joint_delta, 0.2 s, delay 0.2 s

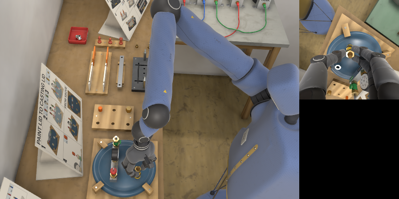R joints 122 9 -101 117 -70 25 162, 550 133 107, 0 0 -100, 80 61 0, 14, tips 0 -20 176, 15 16 178, -15 19 178. Torso joints 500. Base. Camera 467 826 1389, 6 -63 -77, -98 -19 7

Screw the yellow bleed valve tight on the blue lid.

R501502500500501501487502t500498500i500502500m500502500 B500500500
